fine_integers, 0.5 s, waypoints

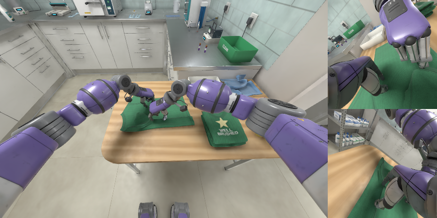R 479 30 828, 0 0 -100, -9 100 0, 30, tips 15 16 125, 15 78 126, 6 44 74, -10 40 66. L 587 90 816, 0 0 -100, -45 89 0, 6, tips 15 -32 124, 15 -63 125, 6 -43 74, -10 -40 66. Base. Head 0 52. Camera 157 0 1319, 62 0 -78, 0 -100 0
47860,3018,82846,-1362,31369,39,3009,1454,1585,12473,1488,7800,12561,587,4388,7400,-985,4039,6578,58667,9007,81622,-7288,30525,-1,625,1511,-3155,12417,1537,-6255,12545,639,-4304,7444,-983,-4008,6624,0,0,0,-17,9019

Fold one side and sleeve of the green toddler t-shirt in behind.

47860,3018,82646,-1363,31370,40,3027,1465,1558,12474,1490,7783,12531,572,4376,7282,-983,4039,6588,58667,9007,81222,-7285,30527,4,627,1500,-3146,12493,1557,-6275,12532,631,-4354,7469,-984,-3995,6626,-8,-17,0,-13,9017
